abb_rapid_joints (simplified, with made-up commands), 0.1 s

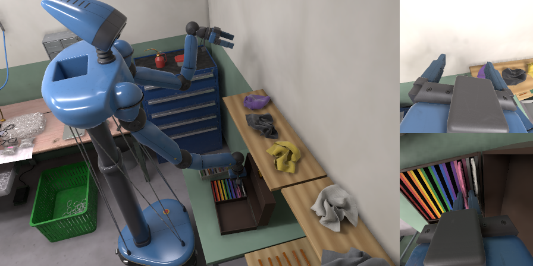R joints -3 22 53 0 -75 -79, 547 -189 51, 0 0 -100, 99 -13 0, 14. L joints 13 52 116 31 -102 -7, 676 234 743, 87 -32 -37, -35 -94 0, 94. Torso joints 801. Base. Camera 167 -1257 1463, 13 74 -66, 96 -26 -9
T_ROB_R: MoveAbsJ [-3.3,22.2,52.6,-0.2,-74.9,-79.0], v10, fine, tool0;
T_ROB_R: g_MoveTo 13.9;
T_ROB_L: MoveAbsJ [12.7,52.4,115.7,31.1,-101.8,-6.6], v10, fine, tool0;
T_ROB_L: g_MoveTo 94.0;
Set_torso [801.0];
Set_base [0.0,0.0,0.0];

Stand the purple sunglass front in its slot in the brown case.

T_ROB_R: MoveAbsJ [-3.3,21.1,57.1,-0.1,-78.4,-79.0], v200, fine, tool0;
Set_base [0.2,0.0,0.0];
